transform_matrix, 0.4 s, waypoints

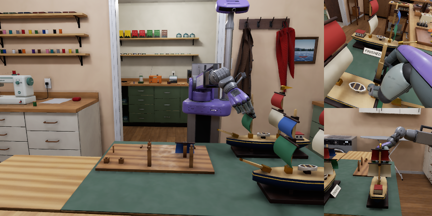R 659 335 183, -14 52 -84, 96 27 0, 11, tips 15 26 122, 15 69 123, 6 34 81, -9 30 75, -17 31 66. Base. Camera 1688 287 406, -92 -33 -20, -34 94 0
matrix: -0.226 0.964 -0.141 0.659 0.813 0.266 0.518 0.335 0.537 0.003 -0.843 0.183; gripper: 0.011; thumb: 0.015 0.026 0.122; index: 0.015 0.069 0.123; middle: 0.006 0.034 0.081; ring: -0.009 0.030 0.075; little: -0.017 0.031 0.066
base: 0.000 0.000 0.000

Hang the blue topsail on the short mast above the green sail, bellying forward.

matrix: -0.203 0.970 -0.130 0.665 0.817 0.241 0.524 0.318 0.540 0.001 -0.842 0.202; gripper: 0.012; thumb: 0.015 0.025 0.122; index: 0.015 0.070 0.123; middle: 0.006 0.036 0.087; ring: -0.009 0.031 0.078; little: -0.018 0.032 0.070
